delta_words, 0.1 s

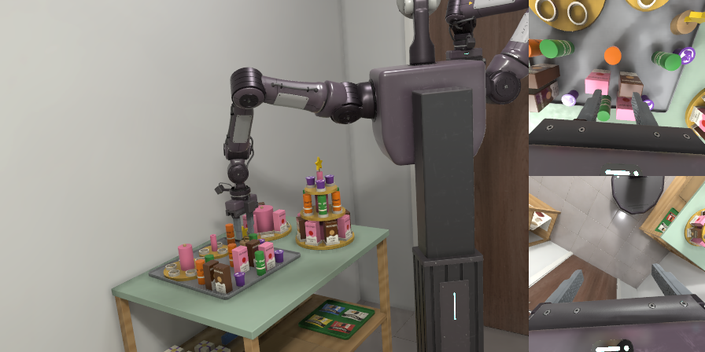R 679 208 1918, 0 100 0, -100 0 -1, 110. L -126 600 1717, 0 100 0, 63 -1 77, 48. Base. Camera 730, -2 23 97, 99 10 0

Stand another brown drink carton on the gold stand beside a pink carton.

R right 0 tipaway 0 L left 19 down 3 near 50 tipaway 0 B500500500
